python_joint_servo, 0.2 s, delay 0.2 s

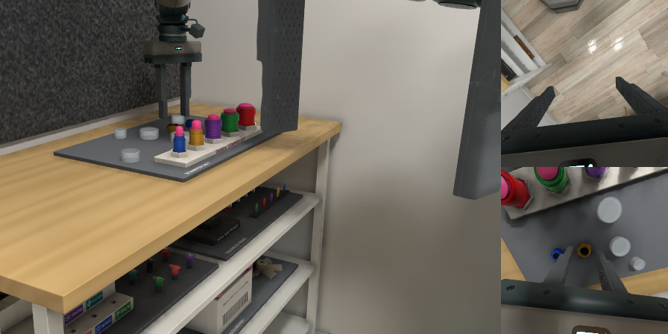R joints 99 38 106 80 79 71 154, 276 -831 56, 0 1 -100, 100 1 0, 48. L joints 102 20 -89 69 -81 98 -130, 716 114 266, 0 0 -100, 0 100 0, 128. Torso joints 649. Base. Camera 951 310 341, -60 -74 -30, -79 62 3
right.servo_j([1.723, 0.670, 1.841, 1.403, 1.378, 1.242, 2.681])
right.gripper.move(0.048)
left.servo_j([1.785, 0.343, -1.560, 1.210, -1.411, 1.717, -2.260])
left.gripper.move(0.128)
torso.move(0.649)
base.move(0.000, 0.000, 0.000)

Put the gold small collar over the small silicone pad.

right.servo_j([1.707, 0.677, 1.862, 1.396, 1.395, 1.224, 2.677])
